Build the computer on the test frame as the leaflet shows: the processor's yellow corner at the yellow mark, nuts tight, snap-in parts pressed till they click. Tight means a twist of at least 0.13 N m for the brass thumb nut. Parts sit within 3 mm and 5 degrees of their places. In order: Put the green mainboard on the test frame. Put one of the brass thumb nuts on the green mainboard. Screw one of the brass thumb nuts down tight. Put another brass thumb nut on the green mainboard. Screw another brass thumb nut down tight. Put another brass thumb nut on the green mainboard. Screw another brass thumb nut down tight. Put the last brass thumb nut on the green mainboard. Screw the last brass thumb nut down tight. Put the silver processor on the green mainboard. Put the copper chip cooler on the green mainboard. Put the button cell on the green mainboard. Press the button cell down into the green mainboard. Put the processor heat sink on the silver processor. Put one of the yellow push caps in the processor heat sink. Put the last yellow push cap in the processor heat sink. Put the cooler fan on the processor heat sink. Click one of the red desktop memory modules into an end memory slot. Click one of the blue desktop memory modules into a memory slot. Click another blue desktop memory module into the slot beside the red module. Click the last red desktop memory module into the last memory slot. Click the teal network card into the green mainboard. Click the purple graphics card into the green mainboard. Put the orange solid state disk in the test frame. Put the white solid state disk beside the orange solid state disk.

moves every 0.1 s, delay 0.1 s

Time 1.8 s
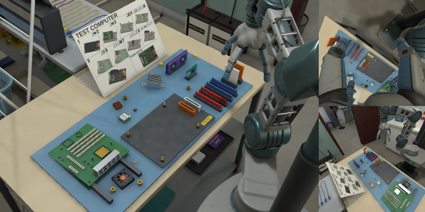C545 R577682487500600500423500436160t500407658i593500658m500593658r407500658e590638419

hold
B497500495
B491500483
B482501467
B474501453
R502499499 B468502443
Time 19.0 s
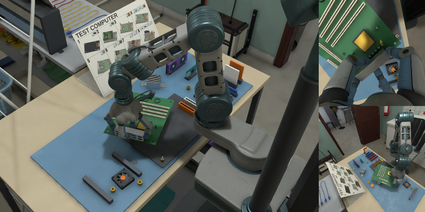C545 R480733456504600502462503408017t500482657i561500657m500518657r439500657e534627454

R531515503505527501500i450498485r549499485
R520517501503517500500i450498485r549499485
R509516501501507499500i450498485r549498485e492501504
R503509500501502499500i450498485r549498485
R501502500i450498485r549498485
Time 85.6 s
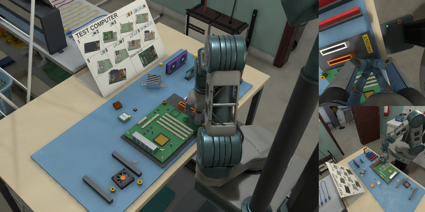C545 R543748483500600500473500404002t500489657i511500658m500511657r488500657e544631433

R499503500500559500500t500514492i479500487m500480487r521500487
R500503500500561500500t500525484i465500473m500466474r535500474
R500503500500562500500t500530478i458500463m500459464r542500464
R499503500500562500500i458500465m500460466e498500503
R499503500500562500500t500496501i499500501m500504501r501500501
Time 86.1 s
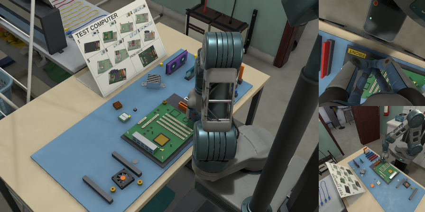C545 R543748482500600500405500470000t500492656i509500656m500509656r491500656e542629434

R500503500500562500500i499500501r501500501
R499503500499562500500i498500501m500503501r502500501e500500504
R499504500500561501500t500502499i496500498m500495498r505500497
R499504500500561501500t500514492i480500486m500477486r522500485
R499504501500562500500t500524484i466500473m500464473r536500471
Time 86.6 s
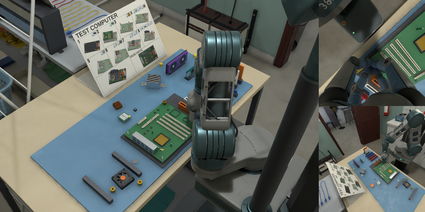C545 R543748482500600500431500573007t500487657i509500657m500513658r489500658e542629435

R500503501500562500500t500527480i461500466m500460466r540500465
R500503500500562500500t500526481m500461467r539500466e501502502
R500503500500562500500
R500503500500561500500t500520486i468500474m500468475r533500474
R500503500500561500500t500515491i475500482m500475483r526500482e500501502
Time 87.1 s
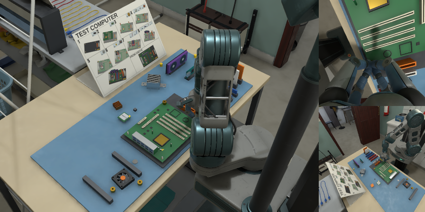C545 R543748482501600500536500593000t500490655i508500656m500510656r491500656e541628436

R500503500500562501500t500509495i483500489m500484489r517500489
R500503500501562500500t500503498i492500495m500492495r508500495
R500503500500562500500t500499500i500500499m500499499r501500499e501502501
R500503500500562500500t500499500m500499499r501500499
R500503500500561500500
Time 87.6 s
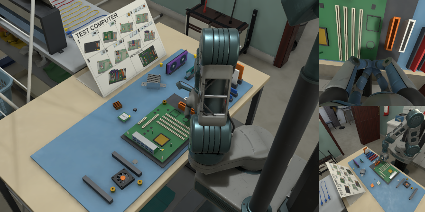C545 R543748483500600500600500508005t500488656i509500656m500512657r491500656e541628436

R499503500500561500500e501501500
R499503500500562500500t500511494i483500490m500482489r517500490
R499503500501562500500t500522486i468500476m500467476r531500477
R499503501500558500500t500526481i462500467m500461467r538500467
R499502501500537500500i462500468r538500468
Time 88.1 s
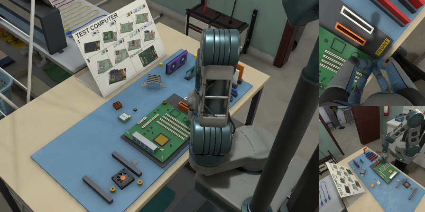C545 R543749482500600500551500414002t500489655i509500655m500511655r491500656e541628436

Rt500525483m500463469
hold
hold
R500496501i461500468m500463469r539500468
R500491501500497500500
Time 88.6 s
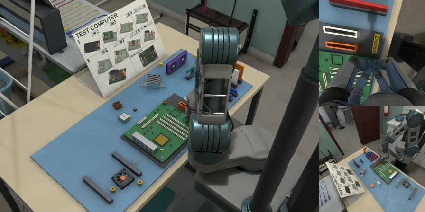C545 R543749482500600500521500402000t500490655i509500656m500510655r491500656e541628437

R500490501501476500500t500526483m500462469r539500467
R500494500501453500500e503501491
R500500500500442500500m500462468e504503496
R500501499499440500500
R500500500500440500500
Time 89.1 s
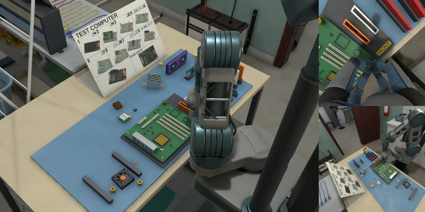C545 R543746482500600500578500437000t500490655i508500656m500510656r492500656e541628433

R500500500500440500500
R500500500500440500500
R500501500500439500500t500521486i468500475m500468475r532500475e504503497
R500501500500439500500t500515490i475500482m500475482r525500482
R500500500500440500500t500509494i483500489m500484489r517500489
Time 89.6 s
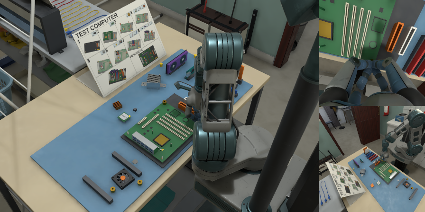C545 R543746482500600500590500543001t500490655i508500656m500510656r492500656e543629433

R500500501500440500500t500503498i492500495m500493495r508500495
R500500500500440500500t500499500i499500499m500499499r501500499
R501500499500440500500i499500499m500499499r501500499
R500500500500439500500e499500502
R500501501500439500500t500501500
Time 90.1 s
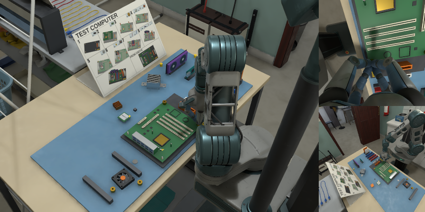C545 R543746482500600500501500600007t500487656i511500656m500513656r490500657e544630431

R500501500500440500500
R500500499500440500500
R500500500500440499500e499500501
R499500501500440499500m500497499
R500500500500440500500
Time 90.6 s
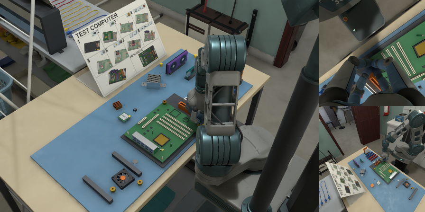C545 R543746483500600500411500545007t500487657i511500656m500513656r490500657e544630432

R501500499500439500500e498499501
R500500500500439500500
R499501501500440500500
R500500500500440500500e499500501
R501500500500440500500t500502500m500496499
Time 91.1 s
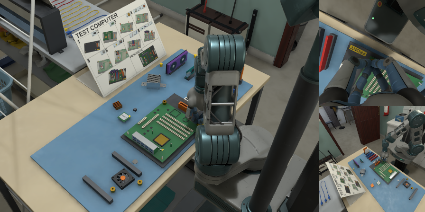C545 R543747482500600500421500439007t500487657i511500656m500513657r489500657e544630432

R500501501500444500500
R500506499500464500500t500502499
R500509499501491500500
R500508501501523500500
R500504501500548500500t500504498i493500497m500493496r507500497
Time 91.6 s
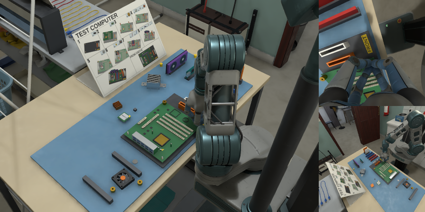C545 R543749482500600500468500405006t500488656i511500656m500512657r490500656e544631433

R500504500500559500500t500505498i492500497m500492496r508500497
R500504500500561500500t500506498i491500496m500491495r509500496
R500504500500562500500t500506497i490500495m500490495r510500495
R500504500499562500500t500507497i488500494m500488494r512500494
R500504500499562500500t500508496i487500493m500487493r513500493e500501504
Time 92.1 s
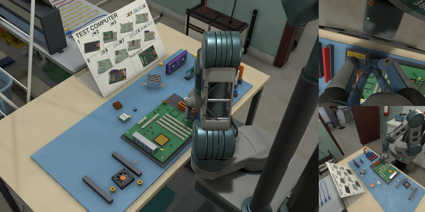C545 R543749482500600501402500482004t500489656i510500656m500512657r490500656e542629435

R500504500500562500500t500509496i486500493m500486493r514500493e501502503
R500504500500562500500i485500492m500485492r515500492
R500504500500562500500t500510495i484500491m500484491r516500491
R500504500500562501500t500511494i483500490m500483490r517500490
R500504500500561501500i482500489m500482489r519500489e500501504
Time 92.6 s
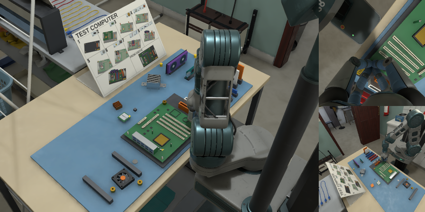C545 R543749483501600500442500581003t500489656i509500656m500511657r491500656e541628436

R499504500499561500500t500512493i481500488m500481488e501502503
R499504500500562500500t500513493i480500488m500480488r521500488
R499504500500562500500t500513492i479500487m500479487r521500487
R499504500500562500500t500514492i478500486m500478486r522500486e500502503
R499504500500561501500t500515491i477500485m500477485r523500484e501502502
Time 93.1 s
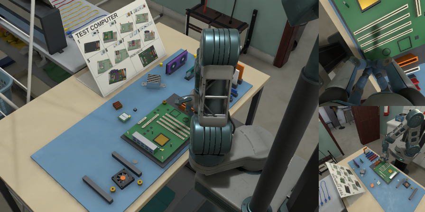C545 R543749482501600500548500588002t500490656i509500656m500511656r491500656e541628436

R500504500501561501500i476500484m500476484r524500484e501501503
R499504500500562500500t500516490i475500483m500475483r525500483e500501503
R499504500500562500500t500517490i474500482m500474482r526500482e500501503
R500504500500562500500i473500481m500473481r527500481e500501504
R500504500500562500500t500518489i472500481m500472481r528500480e501502503
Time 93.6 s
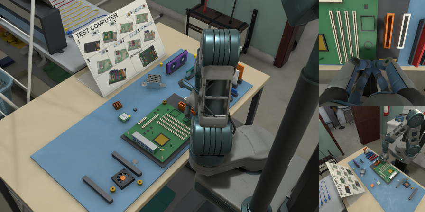C545 R543749482500600500600500495002t500490656i509500656m500510656r491500656e541628436

R499504500500561500500t500519488i471500479m500471479r529500479e501502503
R500504500500561500500i470500479m500470479r530500478e500501504
R500505500500562500500t500520487i469500477m500469477r531500477
R499505500500558500500i468500477
R499504500500537500500t500521486i467500475m500468475r533500475
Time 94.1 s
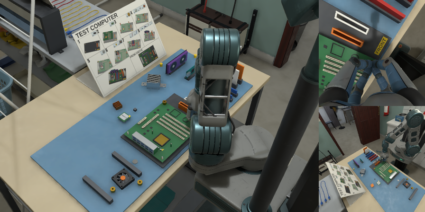C545 R543749482500600500540500408001t500490656i509500656m500510656r491500656e541628436

Rm500467474r534500474
R500505500500503500500t500522485i466500473m500466474r534500473
Rt500523485i465500472m500465473r535500472
Rt500523484i464500471m500465472r536500471
R500503501t500524483i463500470m500464470r537500469
R500498500t500525483i463500469m500463470r538500469
R500493500500496500500t500525482i462500468m500462468r538500467
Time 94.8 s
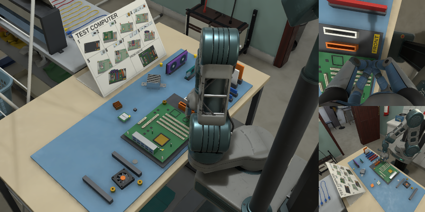C545 R543749482500600500519500402000t500490656i509500656m500510656r491500656e541628437

R500492500500476500500i461500467r539500467
R500495501500453500500
R500499501500442500500t500526482
R500500500500440500500
R500500499500439500500t500523484i465500471m500465471r535500470e504503496
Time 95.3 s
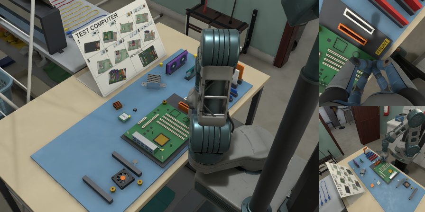C545 R543746483500600500569500428000t500490656i508500656m500510656r492500656e541627435

R500501500500439500500t500518488i472500479m500472479r529500478
R500501500500440500500t500512492i480500486m500480486r521500486
R500501501500440500500t500506496i488500492m500488492r512500492
R500500500500439500500t500500499i497500498m500497498r503500498
R500500499500439500500t500499500i499500499m500500499r501500499
